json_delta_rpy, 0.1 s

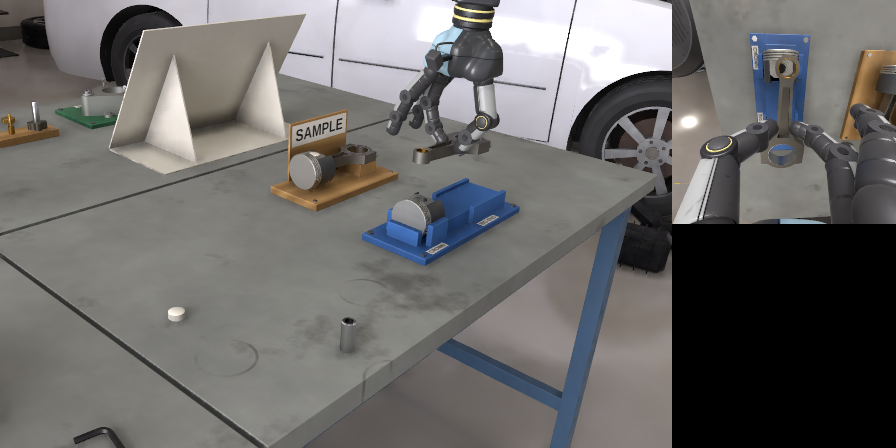R 628 -500 159, 5 -2 -100, 94 -33 5, 13, tips 0 -20 175, 30 95 176, 0 17 177, -30 95 176. Camera 381 553 490, 35 -84 -42, -91 -41 5

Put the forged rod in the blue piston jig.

{"arm": {"position": {"x": -3.6, "y": -9.3, "z": -18.9}, "rotation": {"roll": 0.3, "pitch": 0.1, "yaw": 0.4}, "grip": 0.00}}
